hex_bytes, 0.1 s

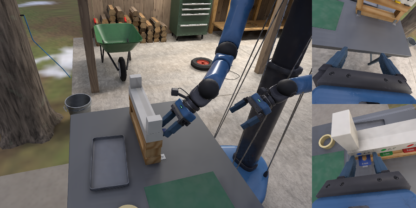R 57 570 638, -68 71 -20, -28 0 96, 51. L 384 590 747, -77 63 -11, -20 -7 98, 94. Base. Camera 1578, 2 58 81, 100 -4 0

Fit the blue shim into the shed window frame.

7EC7FF7FE809835808810800800800800800800000800800800
